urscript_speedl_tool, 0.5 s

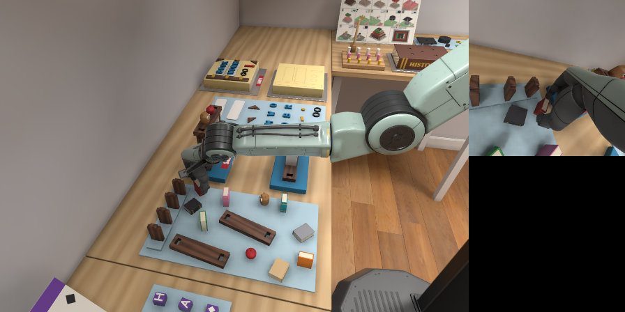R -128 641 620, -1 100 1, -55 -2 84, 27, tips 19 24 148, 19 88 150, 8 53 89, -13 49 80. Camera 690, -2 66 75, 100 3 0

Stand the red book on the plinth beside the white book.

speedl(in_tool([0.000, -0.001, 0.014, 0.00, 0.00, 0.00]), a=5)
rq_move(196)
set_thumb([0.000, 0.000, 0.000])
set_index([0.000, 0.000, 0.000])
set_middle([0.000, 0.000, 0.000])
set_ring([0.000, 0.000, 0.000])
